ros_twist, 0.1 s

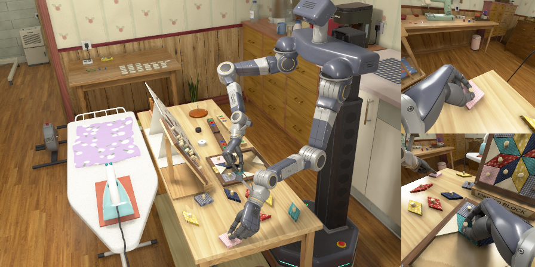R 476 114 37, -15 55 -82, 96 27 1, 3, tips 15 33 124, 16 56 125, 7 45 63, -10 42 56, -22 42 51. L 653 495 28, 64 -15 -75, -22 -97 0, 1, tips 15 -34 124, 16 -57 125, 6 -44 71, -10 -40 63, -21 -39 57. Base. Camera 1001 1509 1010, -22 -86 -47, -96 29 -7

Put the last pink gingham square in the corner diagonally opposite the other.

right_twist: {linear: {x: 0.000, y: 0.000, z: 0.000}, angular: {x: 0.00, y: 0.00, z: 0.00}}
right_gripper: {position: 0.000}
right_thumb: {thumb_x: 0.000, thumb_y: 0.000, thumb_z: 0.000}
right_index: {index_x: 0.000, index_y: 0.000, index_z: 0.000}
right_middle: {middle_x: 0.000, middle_y: 0.000, middle_z: 0.000}
right_ring: {ring_x: 0.000, ring_y: 0.000, ring_z: 0.000}
right_little: {little_x: 0.000, little_y: 0.000, little_z: 0.000}
left_twist: {linear: {x: 0.000, y: 0.000, z: 0.000}, angular: {x: 0.00, y: 0.00, z: 0.00}}
left_gripper: {position: 0.000}
left_thumb: {thumb_x: 0.000, thumb_y: 0.000, thumb_z: 0.000}
left_index: {index_x: 0.000, index_y: 0.000, index_z: 0.000}
left_middle: {middle_x: 0.000, middle_y: 0.000, middle_z: 0.000}
left_ring: {ring_x: 0.000, ring_y: 0.000, ring_z: 0.000}
left_little: {little_x: 0.004, little_y: 0.010, little_z: -0.005}
cmd_vel: {linear: {x: 0.000, y: 0.000}, angular: {z: 0.00}}
